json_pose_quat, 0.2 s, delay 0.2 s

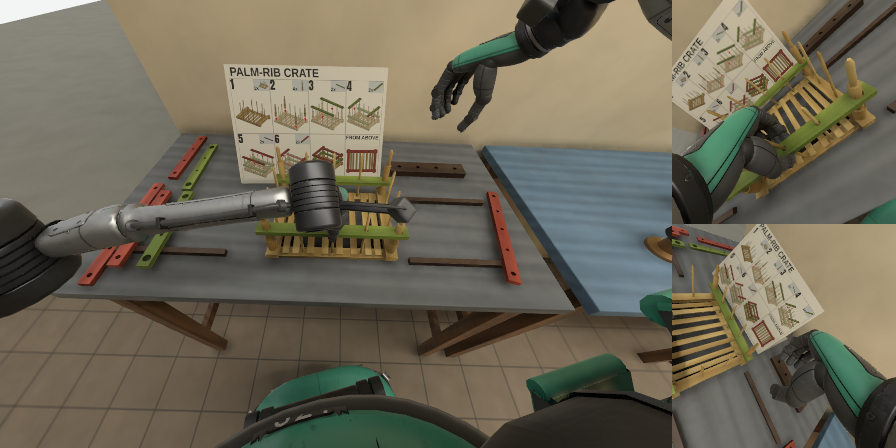R 490 -332 265, 0 0 -100, 94 34 0, 40, tips 14 19 124, 21 74 125, 4 74 125, -12 75 122, -28 77 109. L 401 -91 100, 1 0 -100, -94 33 -1, 20, tips 15 -29 124, 21 -65 125, 4 -64 125, -13 -63 121, -28 -63 109. Base. Head -14 44. Camera 135 -19 465, 60 -17 -78, -23 -97 3
{"right": {"position": [0.490, -0.332, 0.265], "rotation": [0.002, -0.576, -0.817, 0.000], "gripper": 0.040, "thumb": [0.014, 0.019, 0.124], "index": [0.021, 0.074, 0.125], "middle": [0.004, 0.074, 0.125], "ring": [-0.012, 0.075, 0.122], "little": [-0.028, 0.077, 0.109]}, "left": {"position": [0.401, -0.091, 0.100], "rotation": [0.004, -0.579, 0.815, -0.003], "gripper": 0.020, "thumb": [0.015, -0.029, 0.124], "index": [0.021, -0.065, 0.125], "middle": [0.004, -0.064, 0.125], "ring": [-0.013, -0.063, 0.121], "little": [-0.028, -0.063, 0.109]}, "base": [0.000, 0.000, 0.000], "head": [-0.237, 0.772]}

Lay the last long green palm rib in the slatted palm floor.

{"right": {"position": [0.491, -0.332, 0.266], "thumb": [0.015, 0.019, 0.124]}, "left": {"position": [0.401, -0.091, 0.074], "rotation": [0.004, -0.579, 0.815, -0.004], "gripper": 0.005, "thumb": [0.016, -0.054, 0.116], "index": [0.021, -0.051, 0.120], "middle": [0.004, -0.058, 0.123], "ring": [-0.013, -0.060, 0.120]}}
